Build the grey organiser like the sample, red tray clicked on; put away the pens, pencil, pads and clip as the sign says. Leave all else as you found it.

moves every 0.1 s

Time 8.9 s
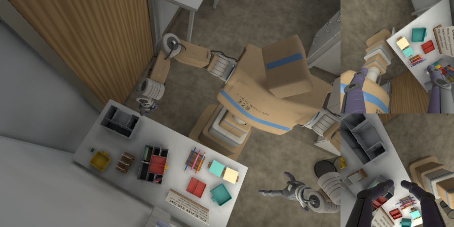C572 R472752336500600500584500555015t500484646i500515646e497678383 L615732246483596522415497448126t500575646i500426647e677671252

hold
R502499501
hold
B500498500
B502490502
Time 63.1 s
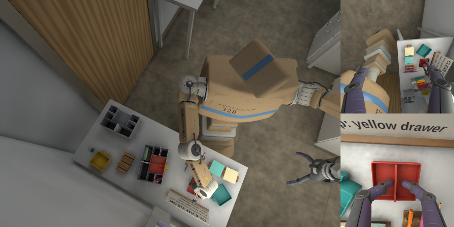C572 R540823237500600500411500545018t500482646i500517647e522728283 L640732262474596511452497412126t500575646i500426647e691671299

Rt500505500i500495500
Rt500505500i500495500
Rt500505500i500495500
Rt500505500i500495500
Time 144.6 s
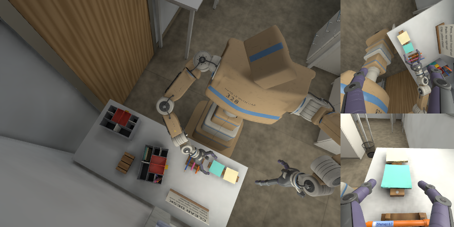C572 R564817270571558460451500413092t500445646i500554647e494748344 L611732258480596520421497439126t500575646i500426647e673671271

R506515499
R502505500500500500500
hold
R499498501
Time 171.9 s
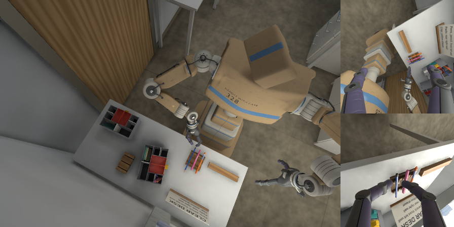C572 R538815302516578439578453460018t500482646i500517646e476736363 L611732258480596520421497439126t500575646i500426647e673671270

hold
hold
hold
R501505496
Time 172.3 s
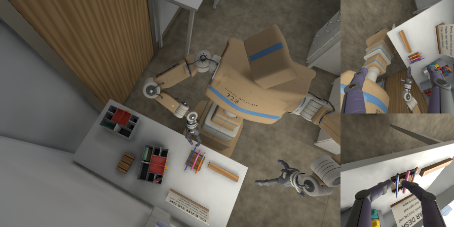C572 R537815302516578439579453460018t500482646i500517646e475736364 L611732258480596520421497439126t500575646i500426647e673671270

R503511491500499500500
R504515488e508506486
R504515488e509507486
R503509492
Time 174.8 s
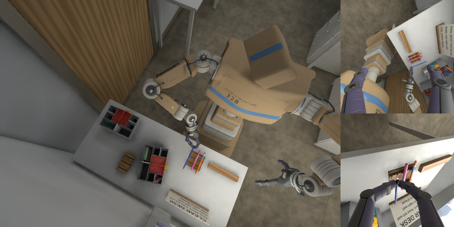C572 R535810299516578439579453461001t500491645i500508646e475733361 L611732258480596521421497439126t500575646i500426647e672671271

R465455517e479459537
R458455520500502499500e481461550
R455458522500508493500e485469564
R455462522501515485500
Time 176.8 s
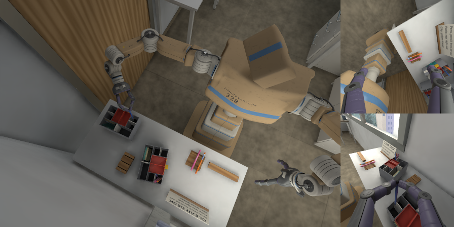C572 R443755340532547418407496462001t500491645i500508646e474716421 L611732258480596520421497439126t500575646i500426647e672671271

R494509503502504494500
R499503501
hold
hold
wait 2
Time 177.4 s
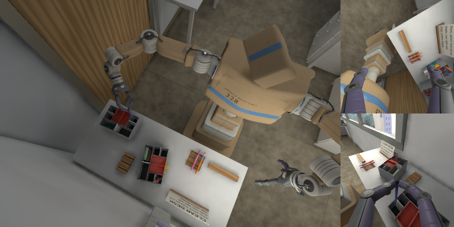C572 R441757340531547417407500464001t500491645i500508646e473716420 L611732258480596520421497439126t500575646i500426647e672671271

R503498500
hold
R503498500500500500500
hold
hold
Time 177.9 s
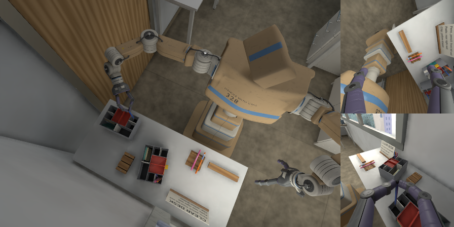C572 R442757340531547417407500464001t500491645i500508646e473716420 L611732258480596520421497439126t500575646i500426647e672671271

hold
R502509500
R503521499501500500500
R504532497502500501500
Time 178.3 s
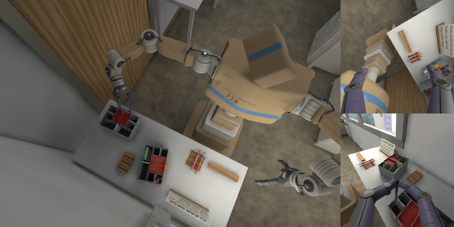C572 R442763339532548418407500464001t500491645i500508646e474717421 L611732258480596520421497439126t500575646i500426647e672671271

R504536495503500502500
R505535494504500502500
R506530492505500503500
R506525492505501503500
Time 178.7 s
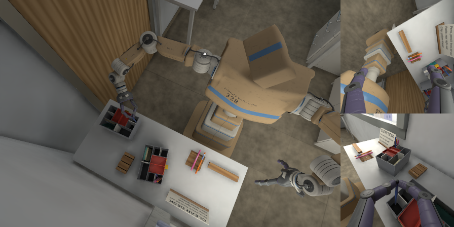C572 R443777337531553421407500464001t500491645i500508646e473718420 L611732258480596520421497439126t500575646i500426647e672671271

R506521493505501503500
R505518494505500503500
R505514495504500502500
R503508496
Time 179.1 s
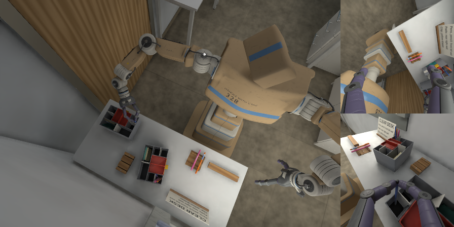C572 R445786334529559425407499464001t500491645i500508646e472719417 L611732258480596520421497439126t500575646i500426647e672671271

hold
hold
hold
Rt500509496i500484493
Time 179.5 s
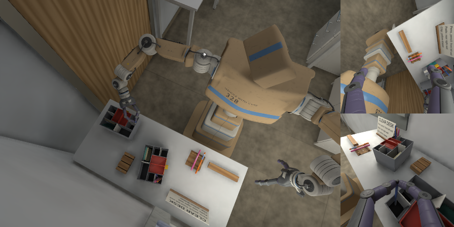C572 R445786333528559425407499464001t500491645i500508646e472719417 L611732258480596520421497439126t500575646i500426647e672671271

Rt500501500i500499500
Rt500498500i500502500
Rt500496500i500504500
Rt500494500i500506500
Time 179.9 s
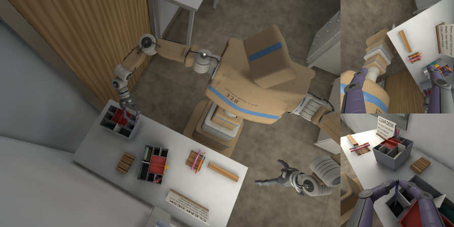C572 R445786333528560425407499464008t500487645i500512646e472719417 L611732258480596520421497439126t500575646i500426647e672671271

Rt500493500i500507500
Rt500496501i500505500
Ri500502500
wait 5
R501498501
hold
hold
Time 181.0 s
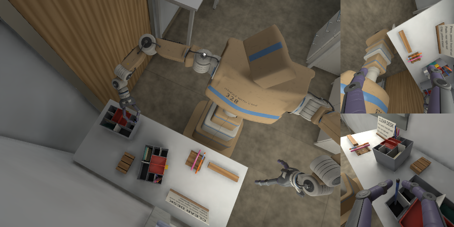C572 R445786333528559425407499464018t500482646i500517646e472719417 L611732258480596520421497439126t500575646i500426647e672671271

hold
R499490509500500501500t500498500i500502500
R498482515500499503500
R506471507498493510500
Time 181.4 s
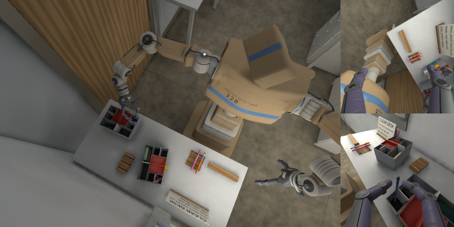C572 R444782337527560425407496463021t500481646i500519646e473719419 L611732258480596520421497439126t500575646i500426647e672671271

R519464493496486518500
R534468480495481524500
R545478473495479527500
R551490471495478527500
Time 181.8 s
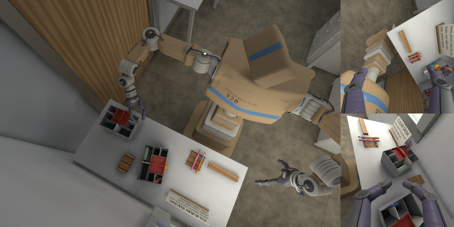C572 R456771330525564427425466444022t500480646i500519646e475718424 L611732258480596520421497439126t500575646i500426647e672671271

R553499473495479525500
R554507476495480523500
R555512478496480522500
R556516479496480522500
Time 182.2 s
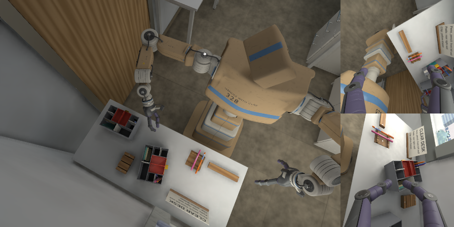C572 R482775318523569431467439428022t500480646i500519646e474717422 L611732258480596520421497439126t500575646i500426647e672671271

R554518480496481521500
R553520481496481520500
R554523482497480521500e486504457
R553524484497481520500e489504449
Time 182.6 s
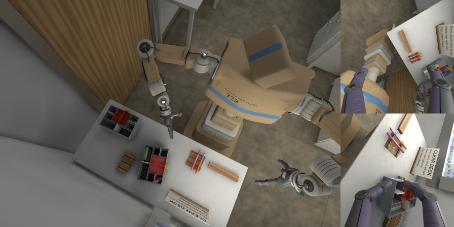C572 R505785310521572434509431428022t500480646i500519646e469719408 L611732258480596520421497439126t500575646i500426647e672671271

R552525486497481520500
R552527488497480520500
R552528489497479520500
R552530491497478521500
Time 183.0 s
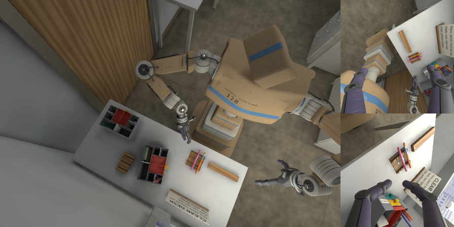C572 R526798304519575437549437440022t500480646i500519646e468724383 L611732258480596520421497439126t500575646i500426647e672671271

R550531493498478521500e519525435
R545530493498480519500e523524442
R537528492498484516500
R524524491499490509500
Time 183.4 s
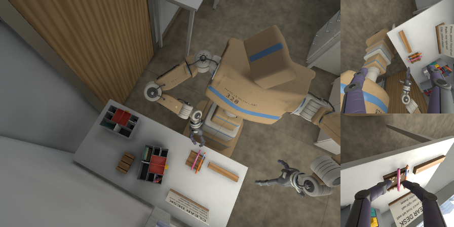C572 R544811301516578439577452458022t500480646i500519646e477735359 L611732258480596520421497439126t500575646i500426647e672671271

R512518491500495504500
R503508495
hold
R500499501
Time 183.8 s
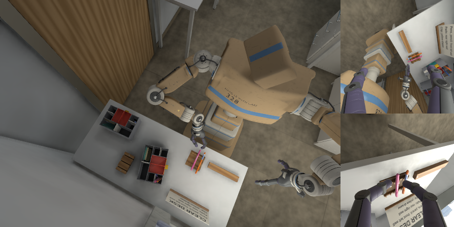C572 R545815299516578440579453460022t500480646i500519646e480739355 L611732258480596520421497439126t500575646i500426647e672671271

hold
R500500500
R502505496
R503511491
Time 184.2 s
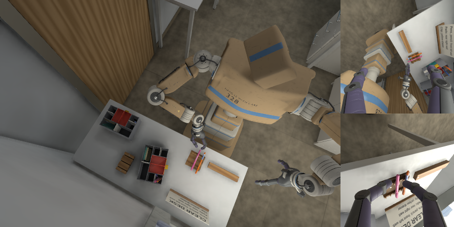C572 R546816298516578440579453460022t500480646i500519646e481740355 L611732258480596520421497439126t500575646i500426647e672671271

R504515488499500499500
R503515488
R502508494
R501502499
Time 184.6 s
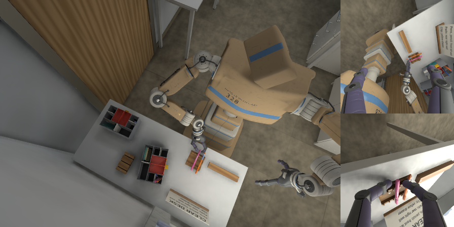C572 R547822293516578439578452460022t500480646i500519646e483744354 L611732258480596520421497439126t500575646i500426647e672671271

hold
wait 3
R499499501
hold
hold
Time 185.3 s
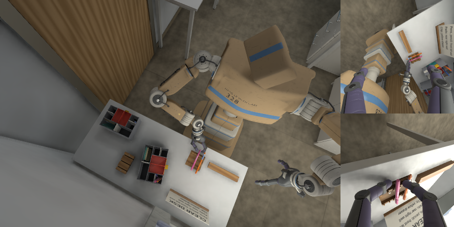C572 R547822293516578439579452460022t500480646i500519646e483744354 L611732258480596520421497439126t500575646i500426647e672671271

R500499501
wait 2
Rt500505500i500496500
hold
Rt500505500i500495500
Rt500505500i500495500
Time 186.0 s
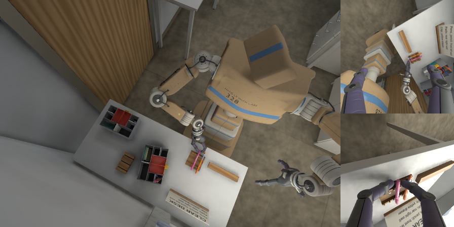C572 R546822293516578439579452460015t500485646i500516646e483744354 L611732258480596520421497439126t500575646i500426647e672671271

Rt500505500i500495500
Rt500505500i500495500
Rt500501499i500499499
Rt500508496i500487494
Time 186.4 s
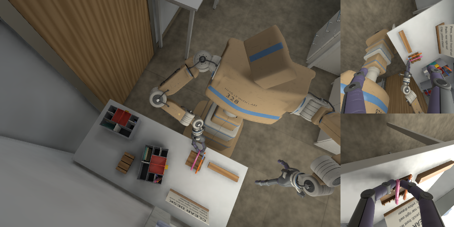C572 R546822293516578439578452460007t500489647i500513647e483744354 L611732258480596520421497439126t500575646i500426647e672671271

Rt500516492i500476488
Rt500520489i500470483
Ri500472484
Rt500520489i500472484
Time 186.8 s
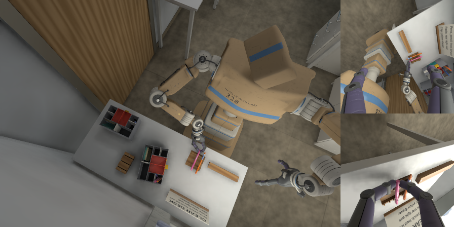C572 R546822293516578439578452460003t500491645i500511646e483744354 L611732258480596520421497439126t500575646i500426647e672671271

hold
hold
R499486501
R496473501e494479495
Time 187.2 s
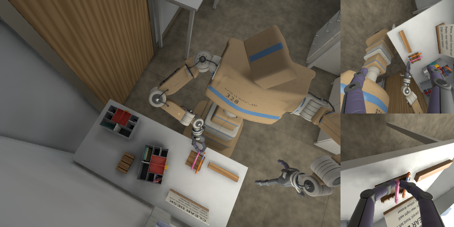C572 R546818293516578439578452460003t500491645i500511646e483743354 L611732258480596520421497439126t500575646i500426647e672671271

R485461501
R474455500
R465451502
R459451504
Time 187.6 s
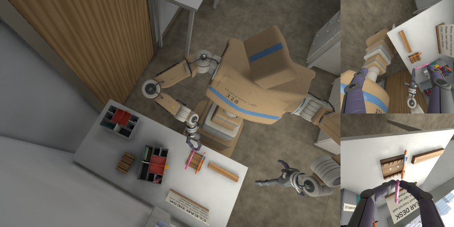C572 R534799293516577439579452461003t500491645i500511646e476728359 L611732258480596521421497439126t500575646i500426647e672671271

R457452507502502500500
R457452510503504499500e486459536
R457454512506510496500
R455455513509516493500
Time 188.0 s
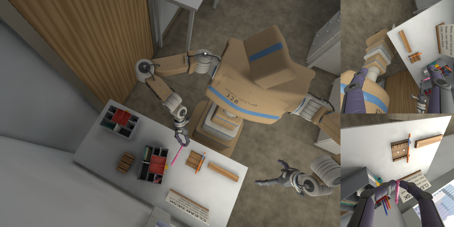C572 R518782297514579441574452453003t500491645i500511646e469711374 L611732258480596520421497439126t500575646i500426647e672671271

R455456514511520490500
R454456516511522488500
R453458519511524487500
R452460520511526485500
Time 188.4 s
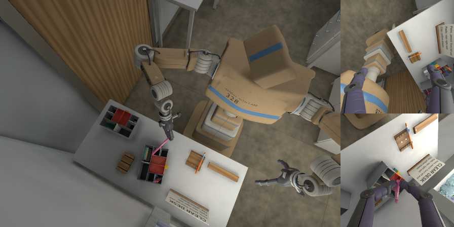C572 R495763305511586451542451424003t500491645i500511646e468703388 L611732258480596520421497439126t500575646i500426647e672671271

R451462522510528482500
R451466524508529480500e503491520
R451470526506530479500e504489520
R451473528505530477500e505488519
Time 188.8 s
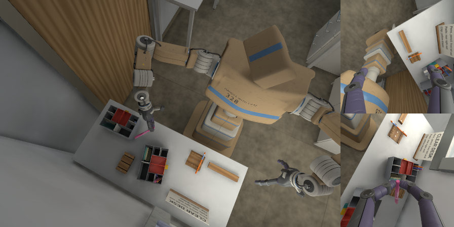C572 R474750315518587454492455411003t500491645i500511646e469700398 L611732258480596520421497439126t500575646i500426647e672671271

R454480529503529475500e504493517
R456487529500529475500e502502515
R458495530498529474500
R462503530496528473500
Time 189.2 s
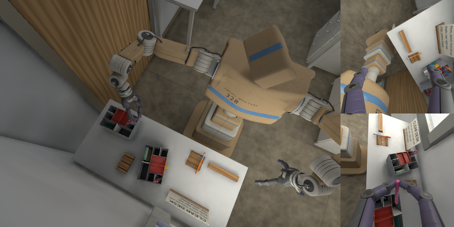C572 R458745325528579446448466422003t500491645i500511646e470701406 L611732258480596520421497439126t500575646i500426647e672671271

R467512530494526473500
R472519528492524473500
R477527527490523473500
R481532526489522474500
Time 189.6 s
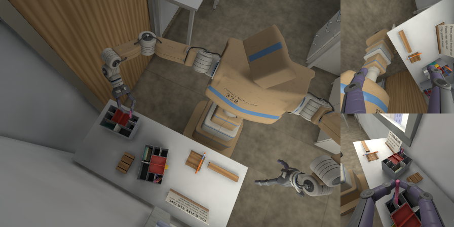C572 R444755338534556424412492454003t500491645i500511646e471711413 L611732258480596520421497439126t500575646i500426647e672671271

R489530518491515483500
R496525510495508492500
R500513503498503497500
hold
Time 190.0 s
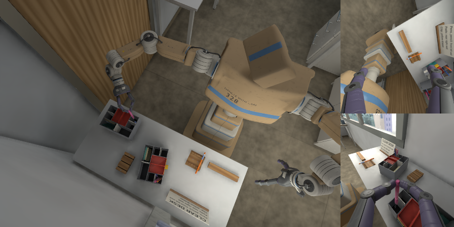C572 R441764341532546417407501464003t500491645i500511646e473719420 L611732258480596520421497439126t500575646i500426647e672671271

hold
R502498501
hold
hold
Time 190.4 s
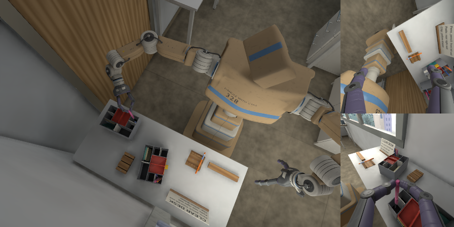C572 R441764341532546417407501464003t500491645i500511646e473719420 L611732258480596520421497439126t500575646i500426647e672671271

R503497501
R504497501
hold
hold
hold
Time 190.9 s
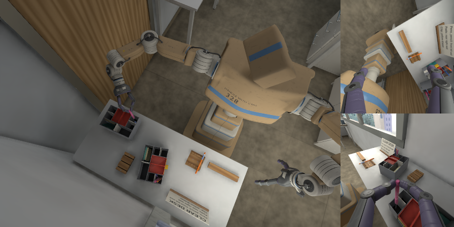C572 R442764342532546417407501464003t500491645i500511646e474719421 L611732258480596520421497439126t500575646i500426647e672671271

R502509499501500502500
R504521499
R506531501500500503500
R507536502499501504500e505505510
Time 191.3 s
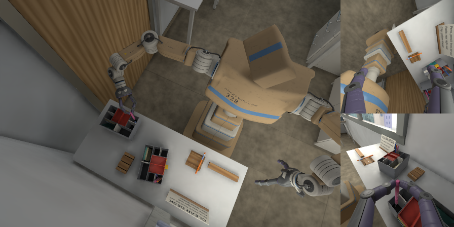C572 R443772341531548418407498464003t500491645i500511646e474721422 L611732258480596520421497439126t500575646i500426647e672671271

R509533503498501505500e506503510
R510528504498500505500e504502506
R509524503498500506500e502502503
R509522503498501506500e502501503
